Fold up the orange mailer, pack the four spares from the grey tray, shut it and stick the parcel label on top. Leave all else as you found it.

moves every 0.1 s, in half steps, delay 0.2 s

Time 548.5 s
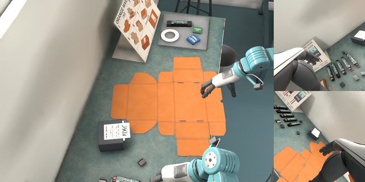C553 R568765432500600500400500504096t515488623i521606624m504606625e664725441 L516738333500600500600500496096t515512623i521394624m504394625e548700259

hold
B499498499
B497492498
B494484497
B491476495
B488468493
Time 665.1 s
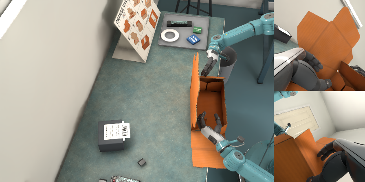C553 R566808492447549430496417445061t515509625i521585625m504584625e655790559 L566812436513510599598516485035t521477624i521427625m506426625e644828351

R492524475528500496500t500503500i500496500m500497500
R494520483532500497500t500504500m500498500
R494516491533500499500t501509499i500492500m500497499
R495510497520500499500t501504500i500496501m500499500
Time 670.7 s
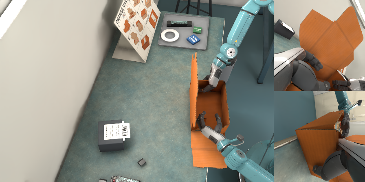C553 R563825487436576511492507401004t515540622i520559624m505559624e628734543 L567811437513507599599503487042t515481624i521425625m508423625e644827349

L504512501499500478500t500503500i500496500m495498500
Rt505525488i499482493 L508516500501500485500t500507500i500492500m494492499
L508518500t500503500i500497500m493497500
L509518502500500492500t500507500i500493500m492493500
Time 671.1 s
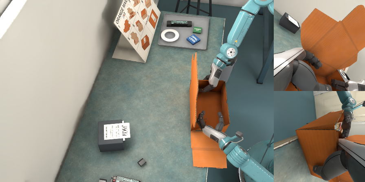C553 R563825487436576511492507401004t515540622i519558624m504558624e628734543 L567810437513506599599489488055t515488624i521419625m509416625e643827348

L509518502500500492500t500503500i500497500m492497500
L511518502500500492500t500508500i500493500m491493499
L510518500500500492500t500504500i500497500m490497500
L510518500t500508500i500493500m491494500
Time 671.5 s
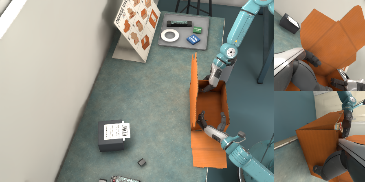C553 R563825487436576511492507401004t515540622i519558625m504558624e628734543 L569809437512507599599491489069t515494624i521412625m508408625e645827348

L510520500502500491500t500504500i500496500m490498500
L511520502t500508500i500492500m489494500
L511518502502500489500t500504500i500496500m489498500
L511518502502500489500t500508499i499495500m489495500
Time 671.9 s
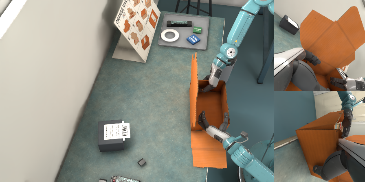C553 R563825487436576511492507401004t515540622i519558625m504558624e628734543 L571809436511507599599493489085t515502624i522405625m506399624e647827347

L511520502502500489500t500504499i500496499m489499500
L511520502t500508497i500492497m489495499
L510520500502500489500t500503499i500495499m490500501
L510520500t500508496i500492496m489497497
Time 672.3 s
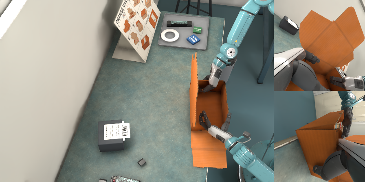C553 R563825487436576511492507401004t515540622i519558625m504558624e628734543 L573809436511507599599495490096t515510624i521398625m504390624e649827347

L509520502500500492500
L507528503503502503500t500509495i500490494m489493493
L504534501503502514500t500504498i500496498m490499497e509494488
L500538500504500516500t500506497i500493496m491495494
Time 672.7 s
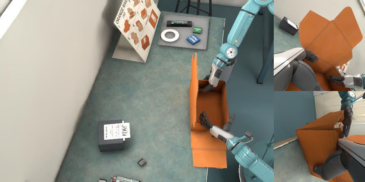C553 R563825487436576511492507401004t515540622i519558625m504558624e628734543 L575810436511508599599498490096t515518620i521389621m503383621e651827346

L496536499503500514500t499502499i500499499m491500498
L492530500503500505500m492501499
L488522501503500497500i500505504m497504503
L486518501i500504503m500504503
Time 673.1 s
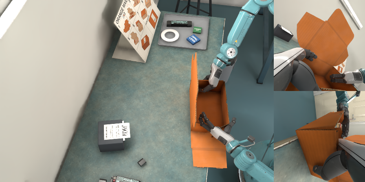C553 R563825487436576511492507401004t515540622i519558625m504558624e628734543 L576814436510509599598516489096t516524617i521383617m503379616e651825344

L485516499i500506503m500504503
L488514501504502491500t499499500i500505502m497506503
Lm496505503
Lm495505503
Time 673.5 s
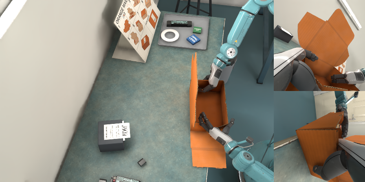C553 R563825487436576511492507401004t515540622i519558625m504558624e628734543 L574815436509509599598517489096t516524617i521389621m509384620e651826345

L494512501t498493503i500502501m495501500
hold
hold
L494512501
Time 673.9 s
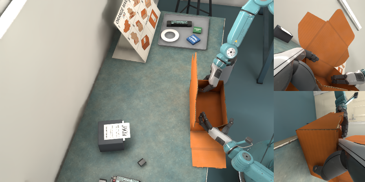C553 R563825487436576511492507401004t515540622i519558625m504558624e628734543 L573814436510508599598517489096t516521618i522392623m509387621e651826346

hold
R498512499
R498522499
R496528499t505520491i501485494m500494498
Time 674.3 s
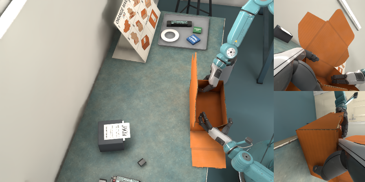C553 R563825487436576511492507401004t515540622i519558625m504558624e628734543 L573815436510508599598518489096t514518619i522393623m510387621e651826346

R496532499t503514495i501489496m500495498 Li499502501m494503502
R496534499t502509497i501494498m500497499 Lt501497501
R498534500t500503499i499500500m501500500
R499534502t500502499i499501500m500501500 Lt501497501i500502500
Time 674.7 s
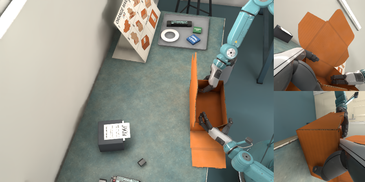C553 R563825487436576511492507401004t514538623i520557624m504557624e627735543 L574815436510508599598518489096t514518619i521394623m510387621e651826346

R497536503t501503499
R497536505
R497536505t503500501i502502501m500502501
R497538505i501502500 Lt501496502i500503502m495506503
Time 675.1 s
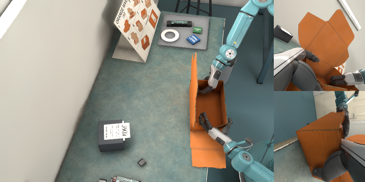C553 R563827486438578512491508401008t513535623i519558624m504558624e626735542 L574815436510508599598518489096t514515620i521396624m510387622e651826346

Rt502499500i502503500m500503501
R497538507t501497500i501505501m500505501
Rt501493500i501508501m500508501 Li500501500
Rt501493500 Lt501500500i500499500m494504501
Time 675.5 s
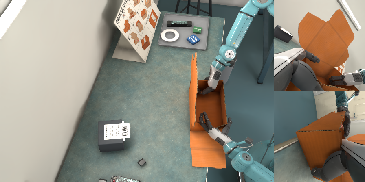C553 R563827486439579512491508401013t515532624i521560624m504560625e625734540 L573815436510508599598518489096t515513621i521398625m510389623e651826346

Rt500494500 L495512503500500492500t500502499i500498499m494503501
Rt500498500 Li500498499
L495512503t501502500
Rt500501500 Li500496499
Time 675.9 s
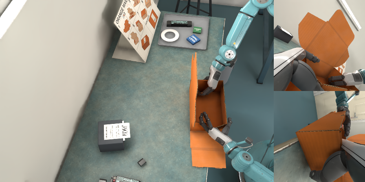C553 R563827486440579513491509401028t515525624i521568625m504567626e625734540 L573815436509508599598518489096t515515621i521399626m510390623e651826346

hold
Lm494502501
hold
hold
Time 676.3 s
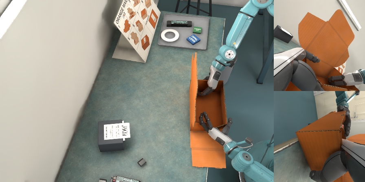C553 R563827486440579513490509401027t515526624i521568625m504568626e625734540 L573815436509508599598518489096t515517621i521397625m510389623e651826346

R498498509t500498500i500503500m500503499 Li500499500
R502462508
R506430501m500502500e542468529
R516416496e546454522
R518424496e542454513 Lt500500499
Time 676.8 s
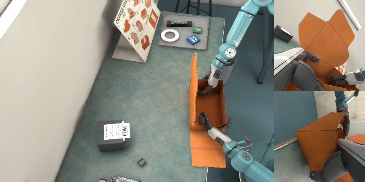C553 R563824487439578512491509401030t515524624i521570625m504570625e627731541 L573815437510508599598518489096t516517621i521396625m510389623e650827346

R516434496e539460509
R512448497498500500500e533470509 Lt500499500m495503501
R506472499 Li500495498m495501501
R500492500
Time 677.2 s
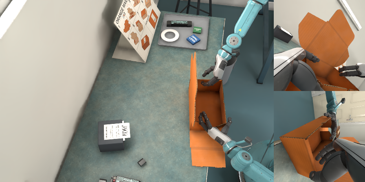C553 R567807487437576511492507401032t515524624i521571625m504570625e636721544 L573814437510508599598518489096t516517620i521396625m509389623e650826346

Li500497499
Lt500495502i500502500m495504501
Lt500494502
Li500506502m495506501
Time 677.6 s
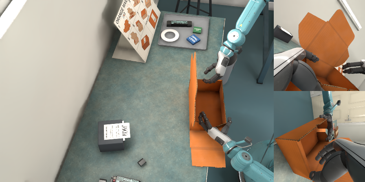C553 R568803487436576510492507401032t515524624i521571625m504570625e639719544 L573814437510508599598518489096t516516620i521392623m510388623e650826346

Re499508504 Lt500498501
Re500512508 Lt499501500i500503501
Re503514514 Li499500500m495503501
Lt500501500i500498500
